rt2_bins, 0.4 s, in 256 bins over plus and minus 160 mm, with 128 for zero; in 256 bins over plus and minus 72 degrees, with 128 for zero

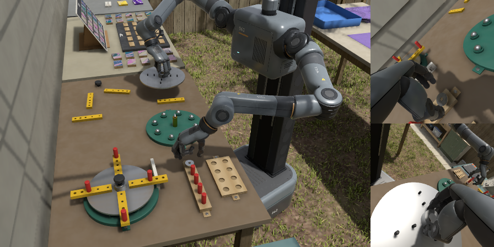R 404 -300 111, 0 -1 -100, -4 100 -1, 29, tips 16 23 123, 25 68 125, 6 69 125, -13 42 57. L 629 224 75, -1 1 -100, -82 57 1, 52, tips 17 -13 124, 27 -81 125, 6 -81 125, -13 -40 67. Base. Camera 1182 962 871, -48 -66 -58, -81 59 0

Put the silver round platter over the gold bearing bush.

0 159 200 132 128 128 79 216 128 128 128 128 128 128 128 128 128 128 128 128 128 128 128 128 128 128 116 128 128 128 128 128 128 128 128 128 128 128 128 128 128 128
